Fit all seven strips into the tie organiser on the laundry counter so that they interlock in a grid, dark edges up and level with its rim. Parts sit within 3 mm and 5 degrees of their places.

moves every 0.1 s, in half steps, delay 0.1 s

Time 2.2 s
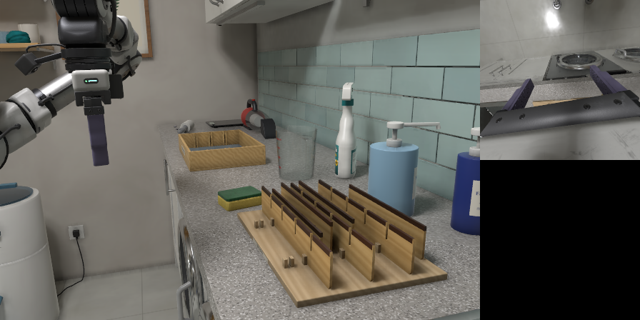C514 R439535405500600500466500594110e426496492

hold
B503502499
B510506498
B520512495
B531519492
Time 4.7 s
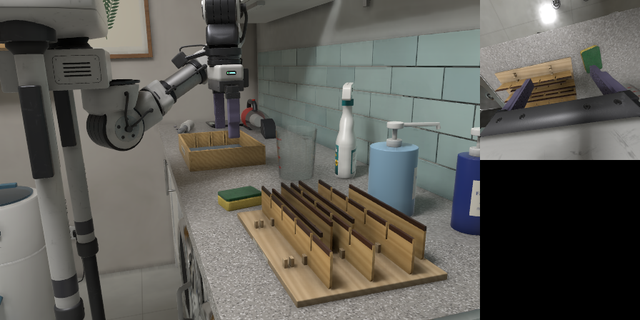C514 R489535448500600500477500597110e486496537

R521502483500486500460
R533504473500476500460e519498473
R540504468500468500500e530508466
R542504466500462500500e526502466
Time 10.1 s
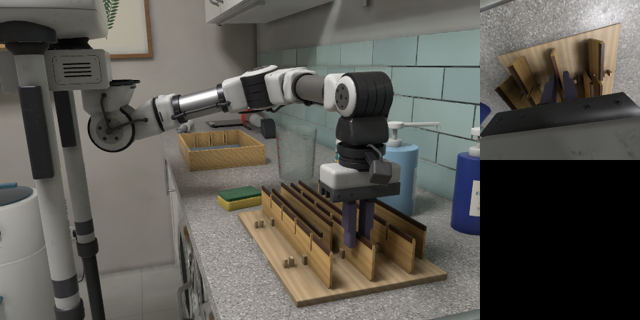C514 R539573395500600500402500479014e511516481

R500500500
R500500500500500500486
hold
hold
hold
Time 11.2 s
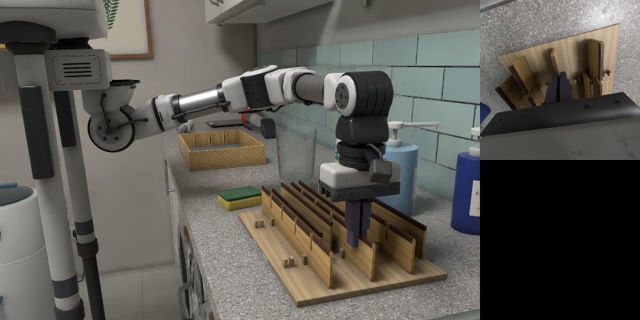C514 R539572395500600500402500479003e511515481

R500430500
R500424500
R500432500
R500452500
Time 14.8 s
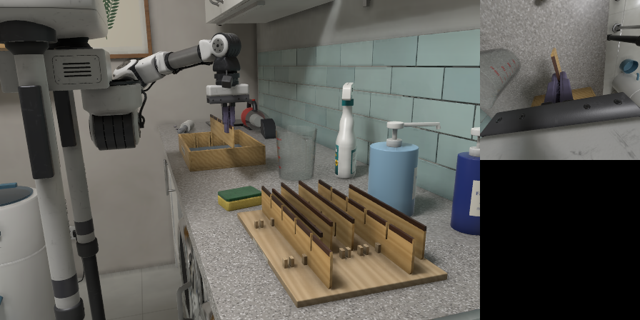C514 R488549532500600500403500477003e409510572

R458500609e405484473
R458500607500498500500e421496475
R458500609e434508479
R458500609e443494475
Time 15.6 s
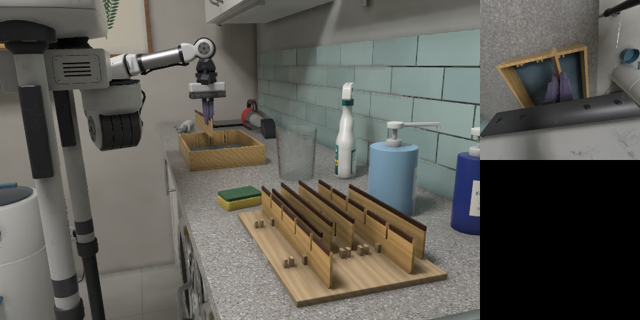C514 R472549573501600499403500476003e384510564

R489500531
R495500515
R499500506
hold
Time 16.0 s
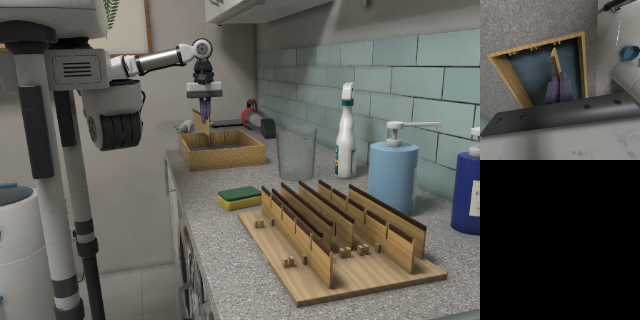C514 R470549577500600500403500476003e383511563

hold
hold
R498512498502502500500
R499524496502504500500
R499530494500504500500
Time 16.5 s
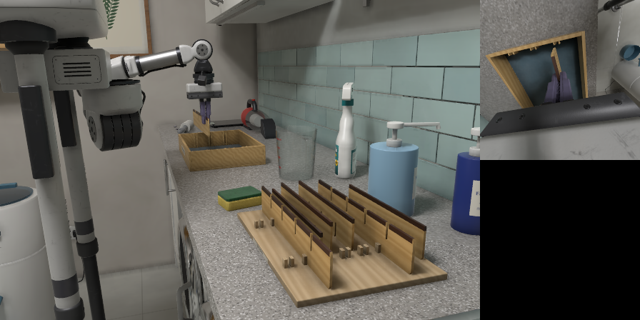C514 R470550577500600500403500477003e383511563

R499526494
R499518496
R498510498
hold
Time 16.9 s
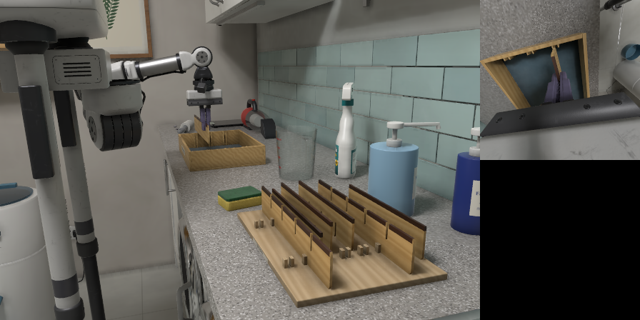C514 R470555576500600500402500479003e382514564

hold
hold
R500510498502500500500
R500520498
R500528498
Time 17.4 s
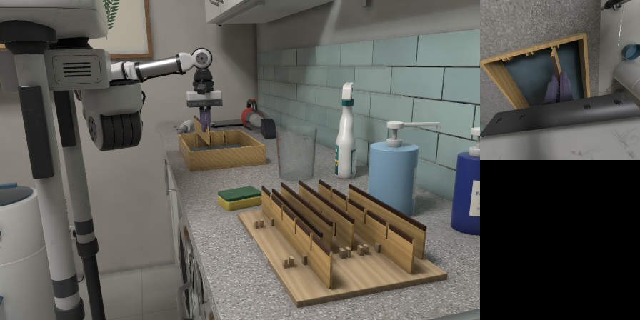C514 R470557576500600501402500479003e382514564

R500528500502500500500
R500534502
R500540500
R500546500
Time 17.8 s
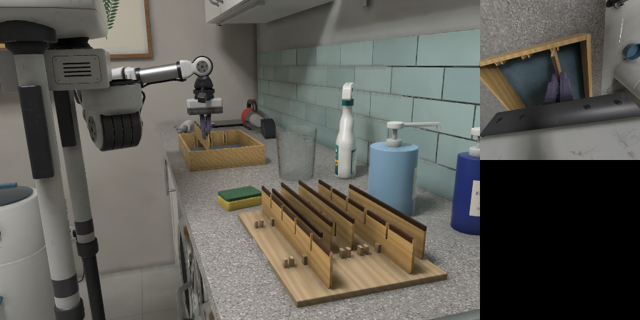C514 R470563576500600501402500479003e382517564

R500548500
R500542500
R500534500
R500526500
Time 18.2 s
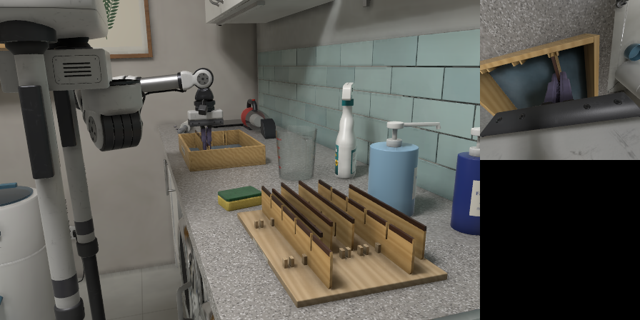C514 R470573576500600501402500479003e381522565

R500518500
R500510500
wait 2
R500508500500500502511
hold
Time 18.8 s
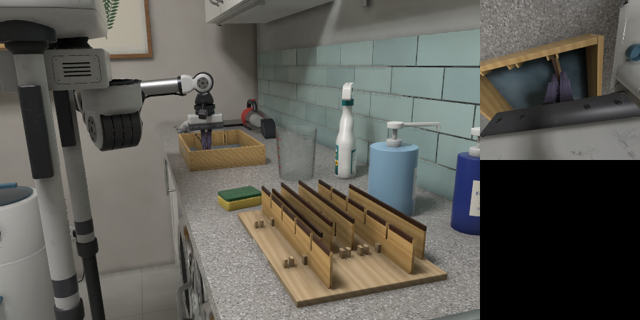C514 R470574576500600502402501478003e381523565

hold
hold
hold
R500502500
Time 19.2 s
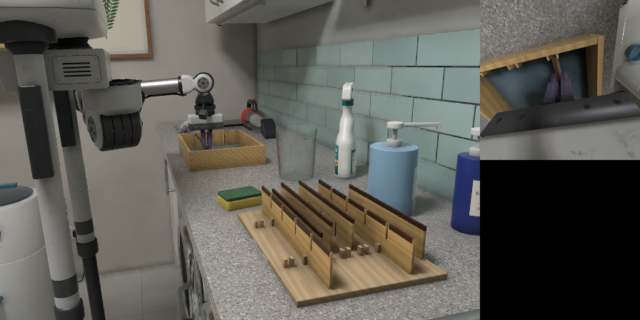C514 R470575576500600501402500478013e381523565

R500488500
R500474500
R502448498
R503420494
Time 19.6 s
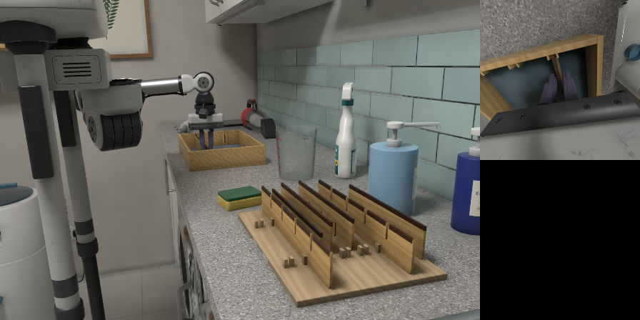C514 R470573576500600501402500478014e381522565

R515414472
R531438436
R545466408
R551484397
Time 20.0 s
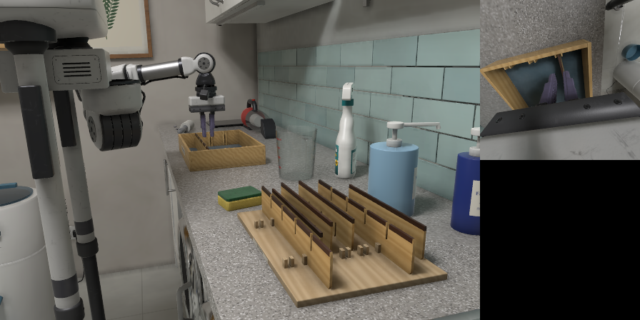C514 R473558570500600502402500478014e384514565

R553492395
R552496393
R554496393e573464512
R552498393e582460507
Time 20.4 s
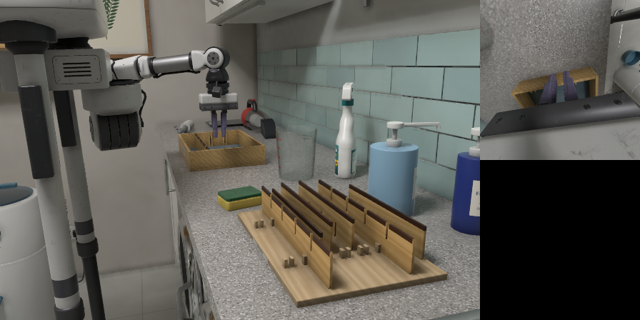C514 R483556549499600502402500479014e396508568

R554498393e595484515
R552500393e605500517
R553500395e610496508
R553500395e615494500
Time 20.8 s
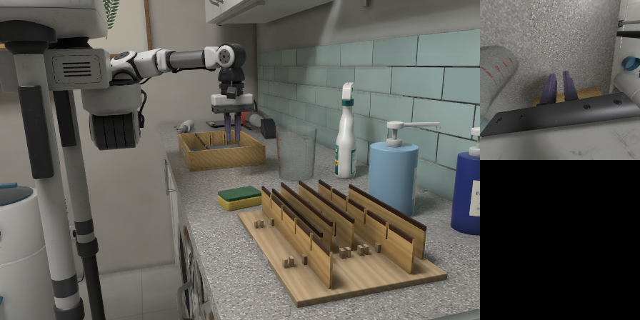C514 R494556527499600502402500479014e415504570

R552500393e625502494
R552502393e626502484
R553502395e627512478
R553500395e625508465
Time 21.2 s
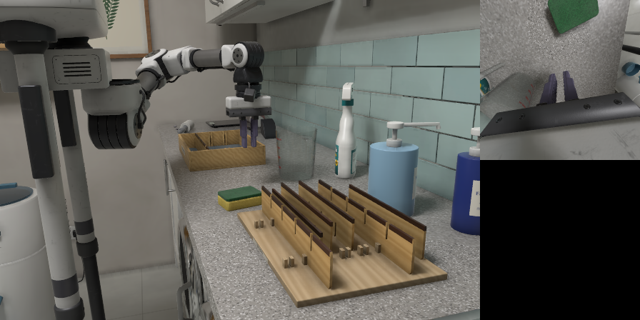C514 R504556506499600501402500478014e440503568

R551500395e619502454
R552500393e618512448
R552500393e613514439
R554500393
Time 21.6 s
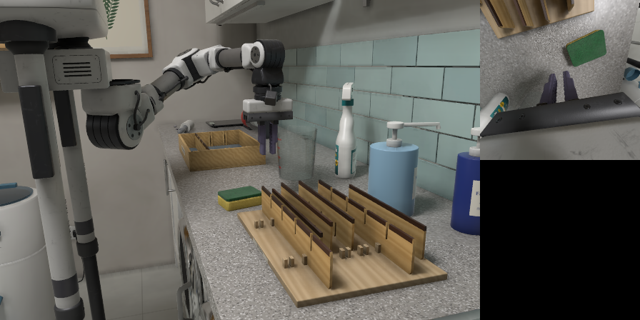C514 R514556484499600501402500478014e466504559

R551500395
R551500395498500498500
R551500395
R553500395
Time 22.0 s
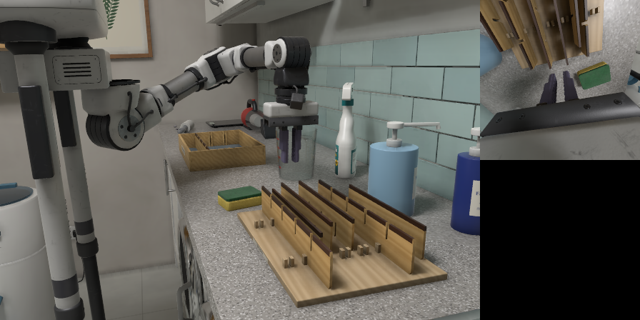C514 R525556463499600501402499479014e485503543

R553502395
R553502395
R553504395
R553504395
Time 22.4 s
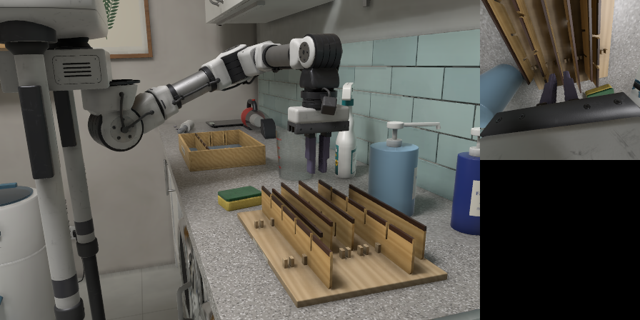C514 R535556441499600501402499478014e499503523

R553506397
R553508397
R553508397
R550510401
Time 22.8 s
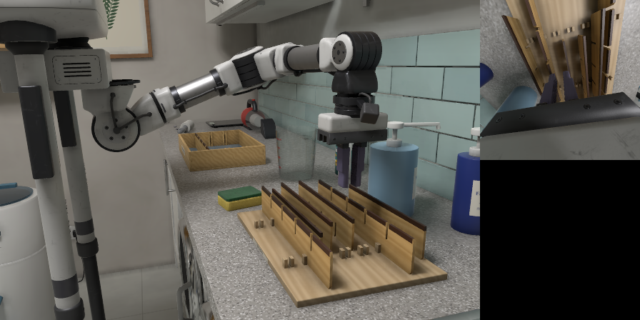C514 R545557420499600500402499478014e507505501

R544508414
R535508433
R525506457
R516502478
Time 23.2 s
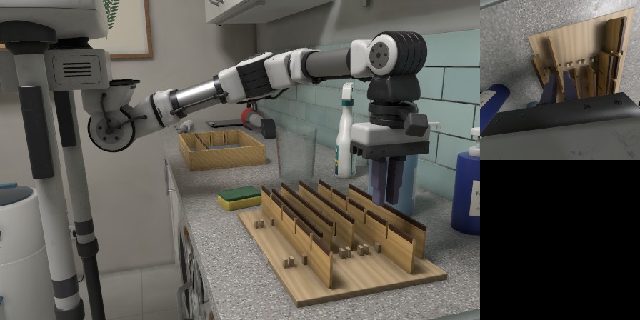C514 R554559402499600500402499478014e509509479

R509500491
R505500497500502498500
hold
hold
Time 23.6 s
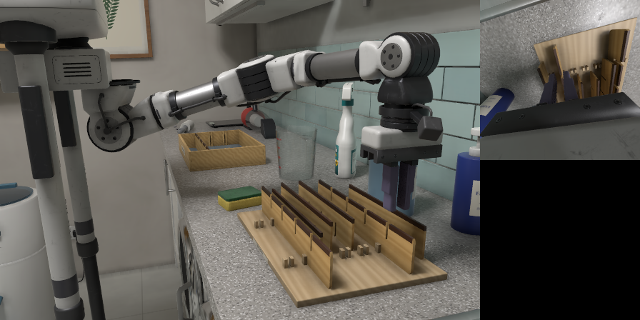C514 R556559398500600500402500479014e509510475

hold
R500510502
R500522502
R502538502
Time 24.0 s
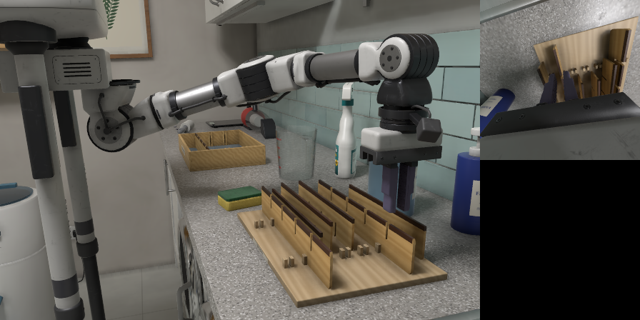C514 R556561399500600500402500479014e509511475

R502548502
R500548502
R500540500
R500528500
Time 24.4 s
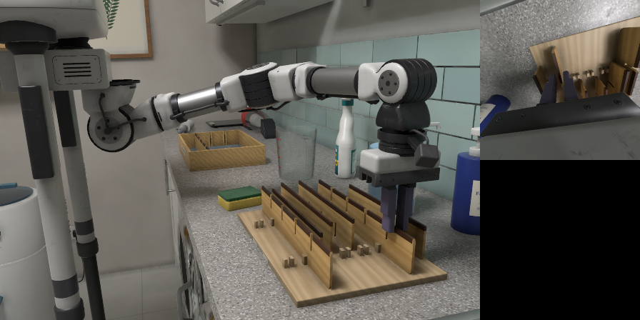C514 R556570399500600500402500479014e510515477

R500520500
R500510500
hold
hold
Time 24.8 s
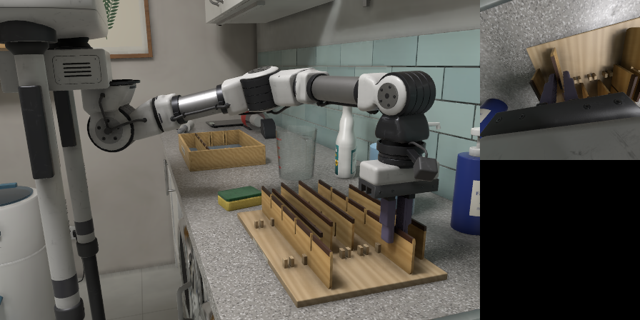C514 R556573399500600500402500479014e511516477

R500498500500500500486
hold
hold
hold
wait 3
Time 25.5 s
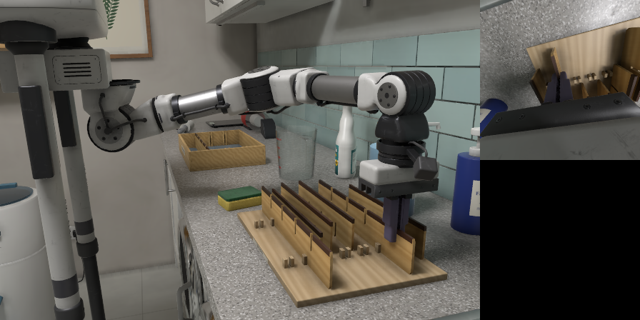C514 R556573399500600500402500479003e511516477

R500490500
R500478500
R502456500
R500438500500500500500
R500424500
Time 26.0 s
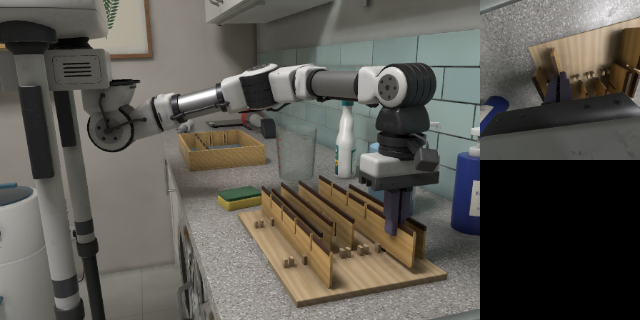C514 R556567399500600500402500479003e510513476

R500424500
R500442500
R500464500
R500484500
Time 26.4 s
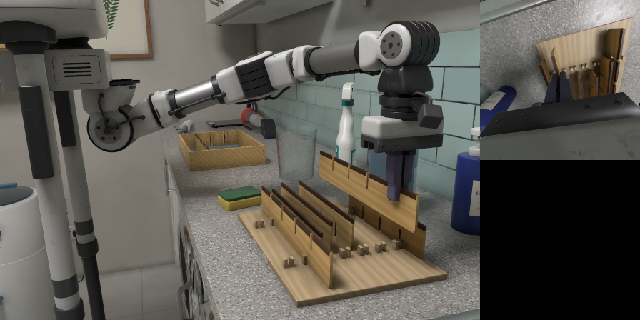C514 R556554399500600500402500479003e508508475

R500494500
hold
hold
R494492513
R487484532
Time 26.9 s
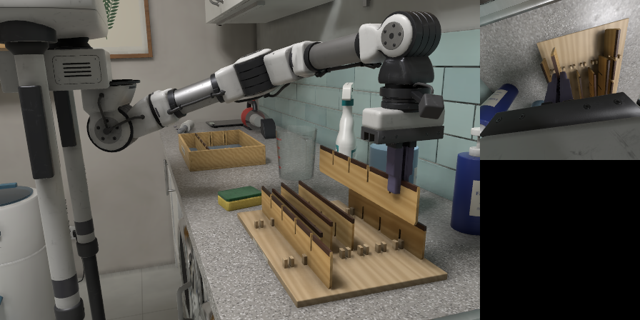C514 R556552399500600500402500479003e508507474

R476470561
R469462582
R462458597
R459458603
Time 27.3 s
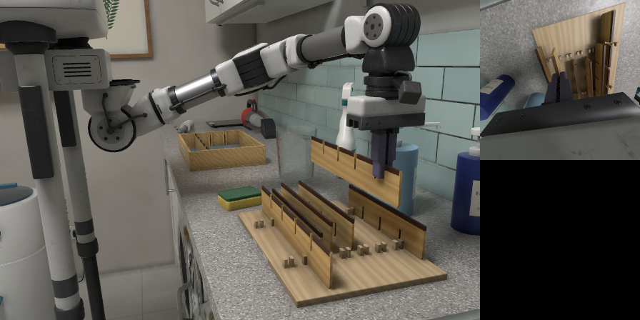C514 R552547409501600500402501479003e507503487

R457462604
R457466604
R456470606
R458474609
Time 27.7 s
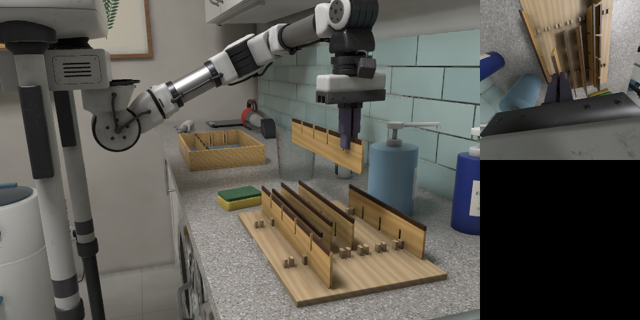C514 R543539433501600500402501479003e499496514

R456480610
R456486610
R456490610
R456494610
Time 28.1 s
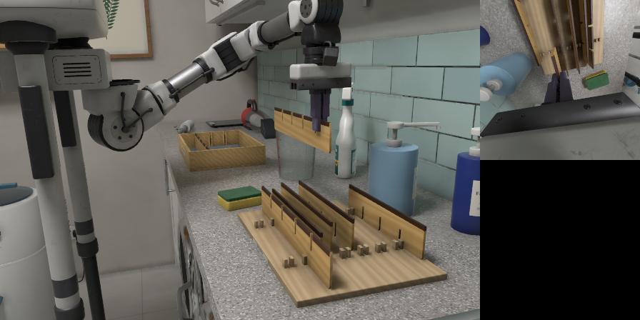C514 R535535452501600500402501479003e491495529

R456496610
R456498610500500502500
R456500610
R456500610
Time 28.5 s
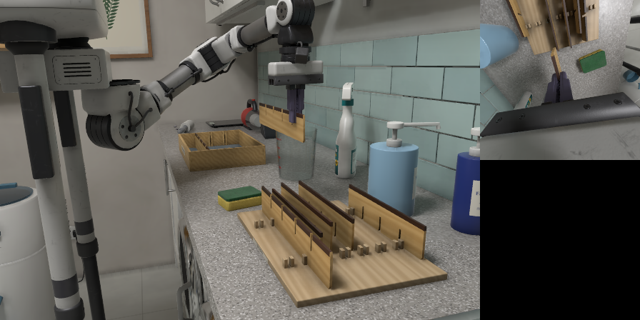C514 R526535474501600500402501479003e477497547

R456500610
R456500610
R456502610
R456504612e394506544
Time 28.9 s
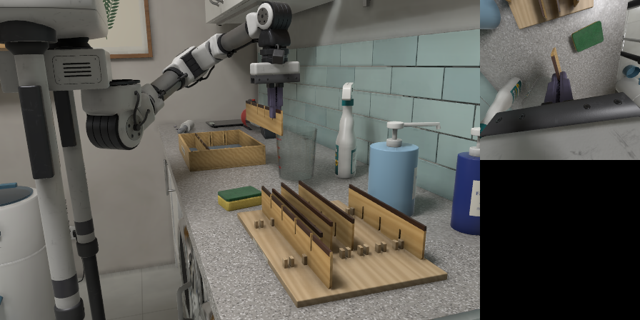C514 R516535499501600500402501479003e456505564

R456508610e391504537
R456510610e388498527
R456514608e393506521
R458516609e393496511
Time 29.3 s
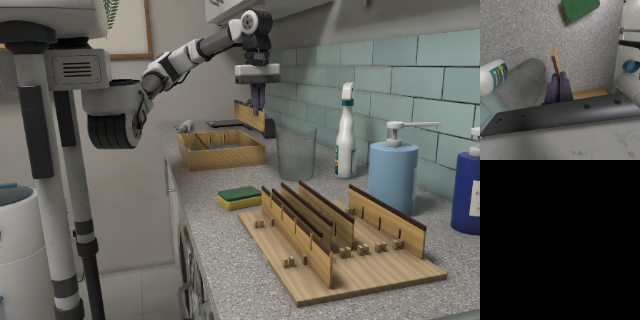C514 R509536518501600500402501479003e439505569

R456518608e398496504
R456522608e410512504
R456526606e417512499
R459530605e422508494
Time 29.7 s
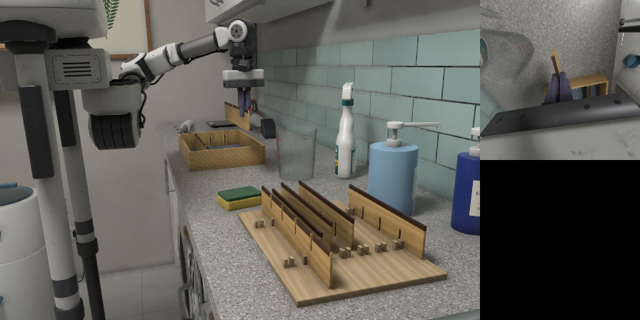C514 R499541543501600500402500479003e415507571

R457530604e432512493
R457532604e440524496
R459532601e445504489
R463530593e454496486
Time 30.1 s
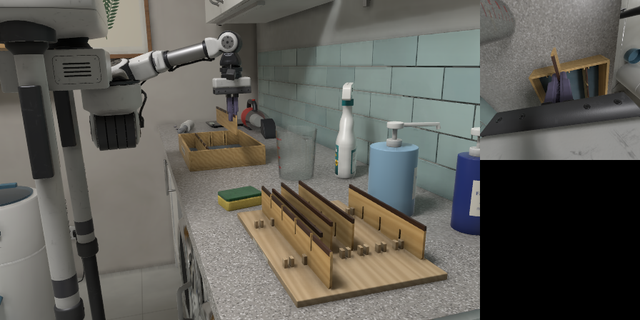C514 R492546561500600500402500479003e404510571

R470520574e469500491
R479516553
R489510531
R494504515
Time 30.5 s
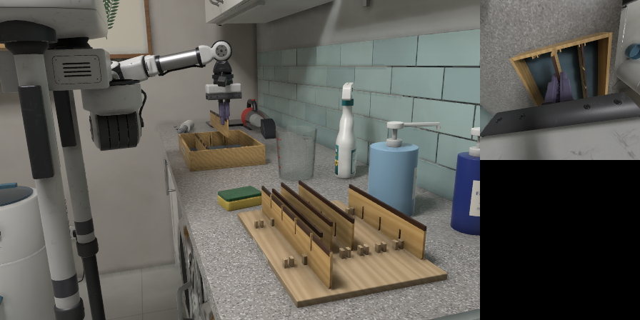C514 R485551578500600500402500479003e397511569

R497500504500500500500
hold
hold
R502514500
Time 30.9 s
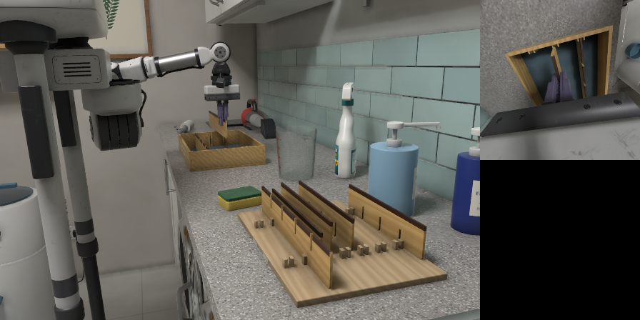C514 R485552579500600500402500479003e397511569

R500530500502500500500
R500540498
R500540500
R500538500
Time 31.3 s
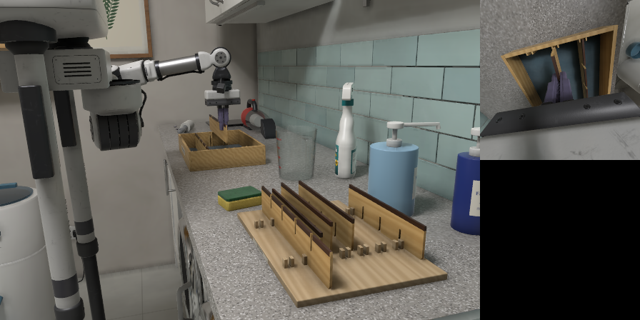C514 R485557579500600501402500479003e396513569

R500538500
R500546500
R500554500
R500552500
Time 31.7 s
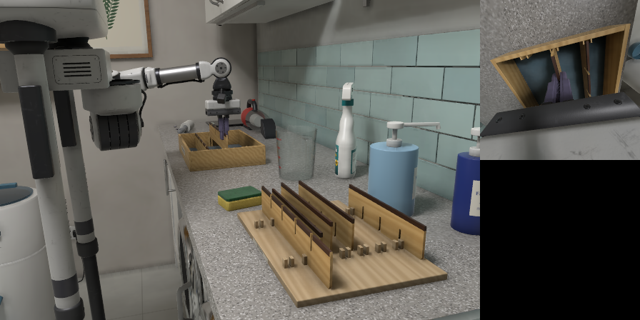C514 R485565579500600501402500479003e396517570

R500542500
R500530500
R500522500
hold
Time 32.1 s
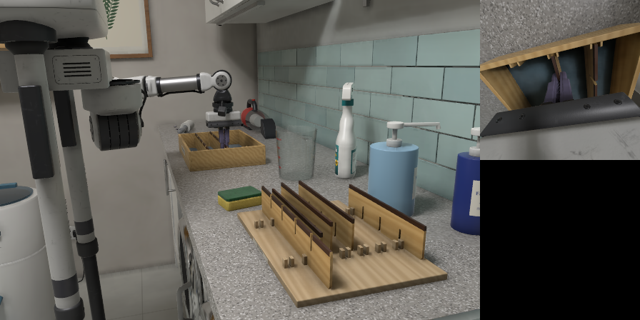C514 R485574579500600501402500479003e395522571

hold
R500510498500500502511
hold
hold
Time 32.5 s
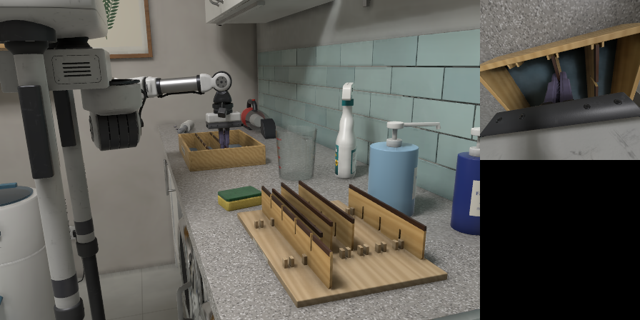C514 R485574579500600501402500478003e395522571

hold
hold
R500500500
R500494500
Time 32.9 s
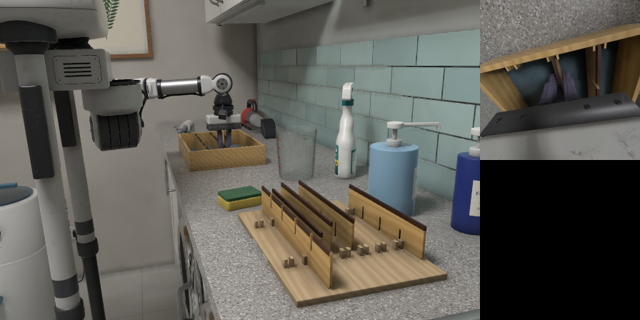C514 R485576579500600501402500479014e395522571

R500482502
R500464500
R501434496
R502414486
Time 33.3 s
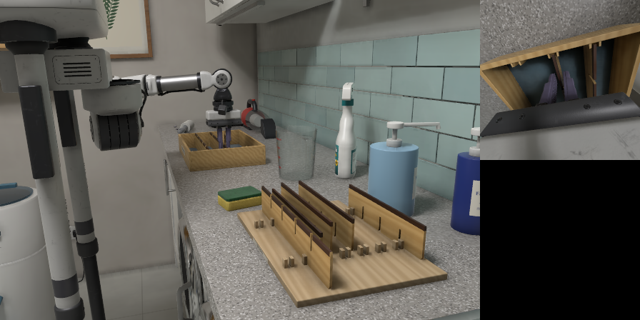C514 R485568579500600501402500479014e395519570

R512424453
R517450418
R523476394
R522488388
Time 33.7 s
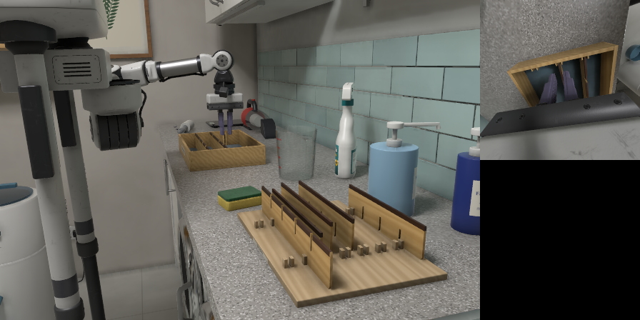C514 R488557565500600501402500479014e399511570

R524494386
R524496386
R525498384
R523498384e555466499
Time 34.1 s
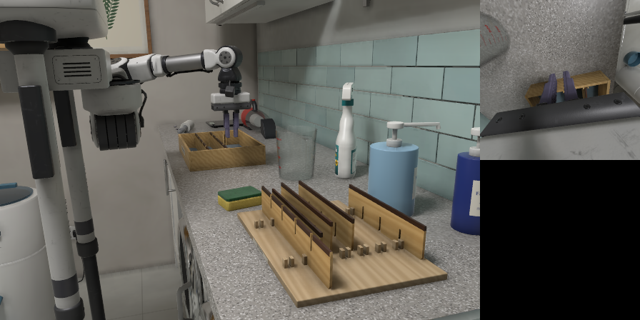C514 R492556545500600501402500479014e405508570

R524500386e565470498
R524500386e582498507
R525500384e592502507
R524500386e603504500
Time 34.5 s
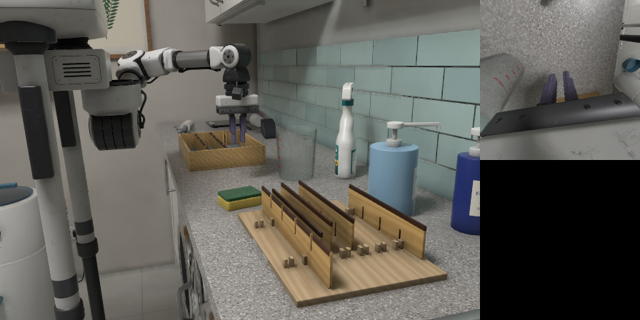C514 R496556522500600501402500479014e419503570

R524498386e610504494
R522500386e612502484
R524500386e620506475
R524500386e619498463
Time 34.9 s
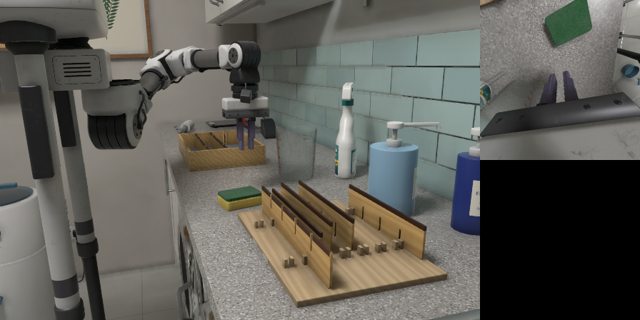C514 R502556496500600501402500479014e447503567

R525500384e620504457
R522500386e618504444
R522502386e610498435
R524500386e607504426
